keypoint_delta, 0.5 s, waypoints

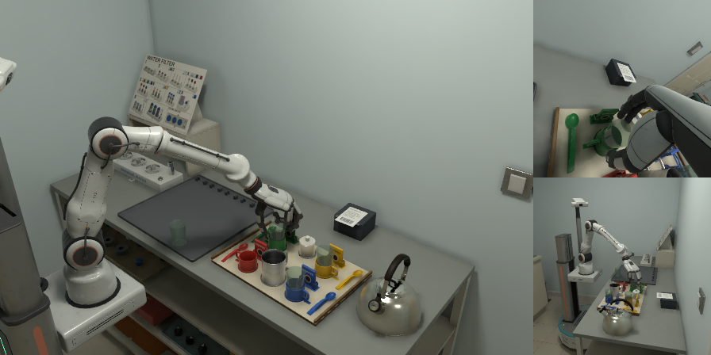R 29 1015 1485, 2 100 -1, 99 -2 16, 72, tips 21 19 177, 34 113 178, 9 113 178, -14 57 93, -30 56 84. Base. Camera 1113, 0 48 88, 100 1 0

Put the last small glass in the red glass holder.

R452457504498499506499501492t500499500i500500500m500500500r500500501l500500500 B500500500
